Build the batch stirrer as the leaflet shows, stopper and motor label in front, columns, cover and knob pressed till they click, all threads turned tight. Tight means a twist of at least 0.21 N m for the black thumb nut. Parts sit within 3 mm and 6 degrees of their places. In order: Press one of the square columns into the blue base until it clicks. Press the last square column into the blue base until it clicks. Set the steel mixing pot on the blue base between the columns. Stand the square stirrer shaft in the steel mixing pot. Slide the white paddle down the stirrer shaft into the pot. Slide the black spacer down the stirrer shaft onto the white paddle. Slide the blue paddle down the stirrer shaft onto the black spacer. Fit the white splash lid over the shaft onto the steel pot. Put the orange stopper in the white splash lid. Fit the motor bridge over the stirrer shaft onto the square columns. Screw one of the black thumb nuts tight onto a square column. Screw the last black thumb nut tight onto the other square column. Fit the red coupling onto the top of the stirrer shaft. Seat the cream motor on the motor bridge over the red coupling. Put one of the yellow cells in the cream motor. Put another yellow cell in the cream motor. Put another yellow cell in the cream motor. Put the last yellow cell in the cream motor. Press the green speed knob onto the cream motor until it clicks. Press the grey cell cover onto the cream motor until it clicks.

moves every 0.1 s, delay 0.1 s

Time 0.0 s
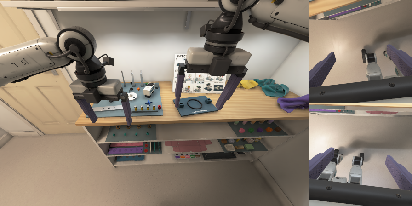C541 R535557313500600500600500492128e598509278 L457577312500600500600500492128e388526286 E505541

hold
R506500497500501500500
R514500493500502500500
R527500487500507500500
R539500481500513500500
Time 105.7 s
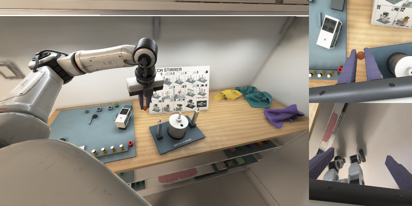C540 R597559250500600500553500415128e622517184 L489581340490596525593500536018e418529328 E533540

L561501475e560482507
L561506475e563493503
L557513479
L550520487
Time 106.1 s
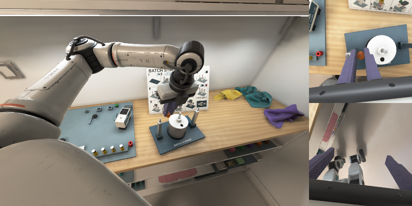C540 R597559250500600500553500415128e622517184 L516582329490596525593501536018e447521331 E533540

L538522497
L523520505
L511514507
L504506504
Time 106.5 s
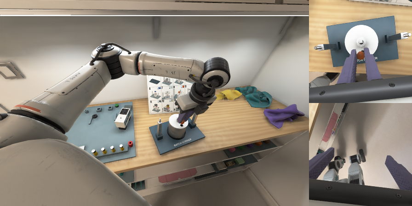C540 R596559250500600500553500415128e622517184 L530590328490596525593500536018e464524330 E533540

hold
hold
hold
L499502500
L500504499
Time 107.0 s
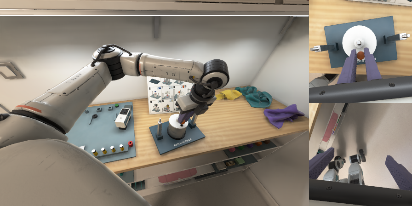C540 R597559250500600500553500415128e622517184 L531591328491596525593499535018e464525330 E533540

L500505499
L500506499
L500506499499500501500
L500505500
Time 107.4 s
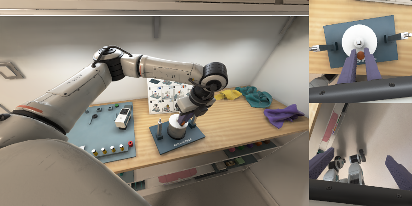C540 R597559250500600500553500415128e622517184 L531593328491596525593499536018e464526330 E533540

L499504502
L499504502
L500505500
L500505500
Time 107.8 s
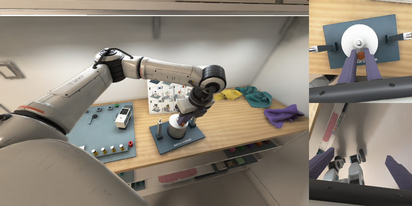C540 R597559250500600500553500415128e622517184 L531595328490597524593501536018e464527330 E533540

L500504500
L500503500
hold
hold
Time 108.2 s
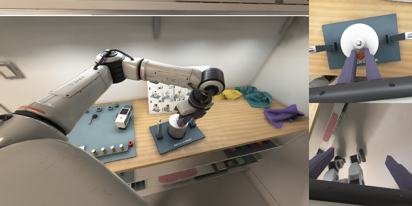C540 R597559250500600500553500415128e622517184 L531597328490597524593500536018e464528330 E533540

L500501500500500500536
hold
hold
hold
hold
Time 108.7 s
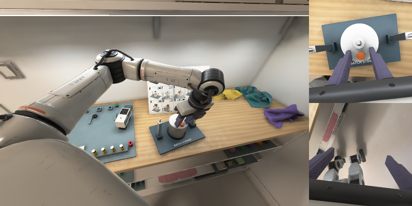C540 R597559250500600500553500415128e622517184 L531597328490597524593500536054e464528330 E533540

hold
L498499506
L494498517
L489496529
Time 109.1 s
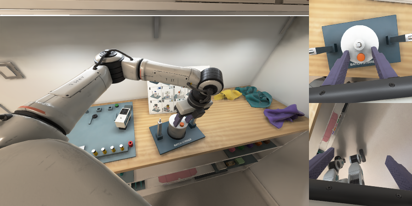C540 R596559250500600500553500415128e622517184 L530597330490597524594501535054e464528330 E533540

L486495538
L483495539
L479495532500499500500
L469496520501494500500
